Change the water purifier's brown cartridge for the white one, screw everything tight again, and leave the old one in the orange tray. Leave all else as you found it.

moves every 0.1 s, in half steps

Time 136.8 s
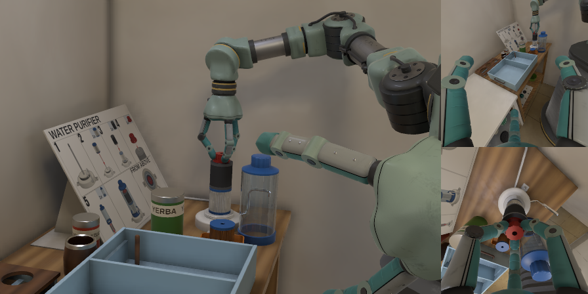C513 R504579571501600500596499472026t500481646i519510646m481511647e571505562 L527536358463528589583467545142t500582647i571459647m429459647e603564304

R503498500501642502500
R503498500501640502500e503512503
R503498500501640502500
R503498500501640502500e504518505
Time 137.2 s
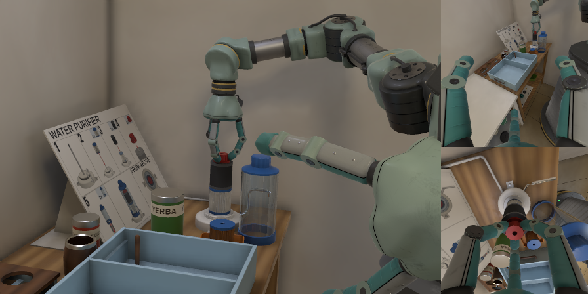C513 R504579571501600500548499412026t500481646i519510646m481511647e572506563 L527536358463528589583467545142t500582647i571459647m429459647e603564304

R503498500501640502500
R503498500501642502500e501518504
R502498499503640500500
R502498499502640499500e500518503
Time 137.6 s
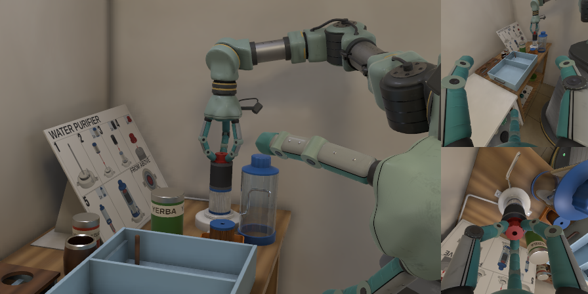C513 R504579571500600499471499404026t500481646i519510646m481511647e573509563 L527536358463528589583467545142t500582647i571459647m429459647e603564304

R502498499502640499500
R502498499500642500500e498522504
R502498499502642499500
R502498499502640499500
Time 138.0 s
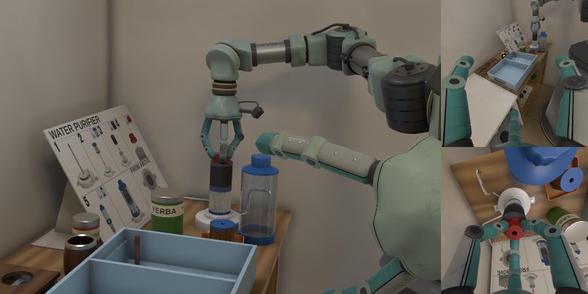C513 R504579572500600499412500453026t500480646i519510646m481511647e573512564 L527536358463528589583467545142t500582647i571459647m429459647e603564304

R502498499502640499500e500522503
R502498499500632500500t500523487m529483479
R502498499500598500500t500516491i478489486m522487485
R502498499500556500500t500503497i493497496m507496495
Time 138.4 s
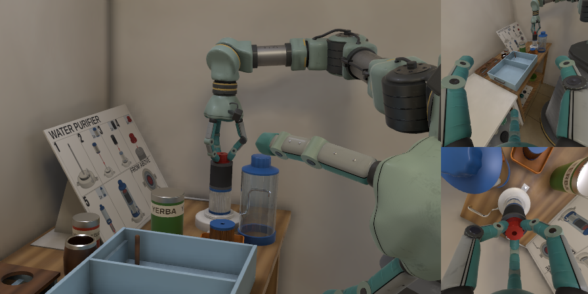C513 R504579572499600500403500524026t500480646i519510646m481511647e574515564 L527536358463528589583467545142t500582647i571459647m429459647e603564304

Rt500493500i504504500m496502499
Rt500492501i506505501m494504501
Rt500492501i507506501m494504501
Rt500496501i504503501
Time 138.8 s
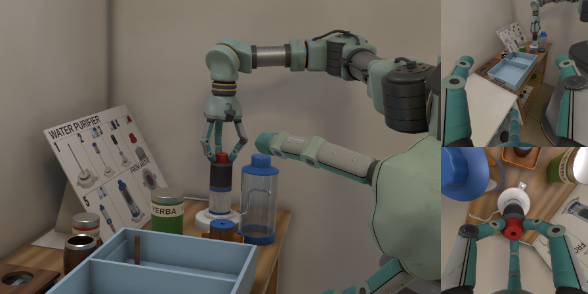C513 R503579571500600500406500533038t500472646i523513646m477513646e574515564 L527536358463528589583467545142t500582647i571459647m429459647e603564304

Rt500499500i501501500m499501500
Rt500501500
R503496500500476500500
R503496500500432500500
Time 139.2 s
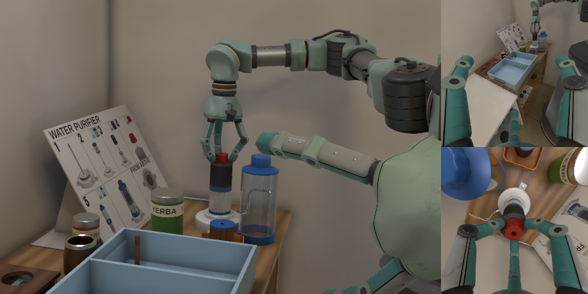C513 R503579571500600500404500528041t500472646i524515646m475514647e574515564 L527536358463528589583467545142t500582647i571459647m429459647e603564304

R503496500500388500500e493488498
R504496499500362500500
R504498499500354500500
R504498499500352500500
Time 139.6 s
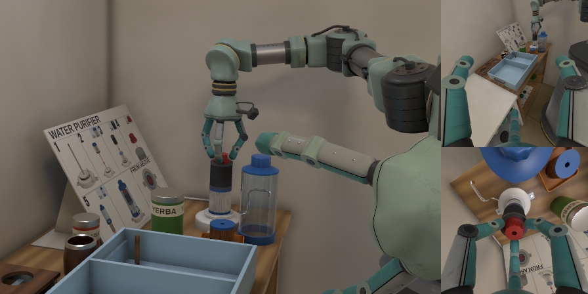C513 R504579572500600500410500456041t500472646i524515646m475515647e573512564 L527536358463528589583467545142t500582647i571459647m429459647e603564304

R502498499500352500500e493480495
R502496499500352500500
R502496499500352500500e495488497
R503496500500352500500
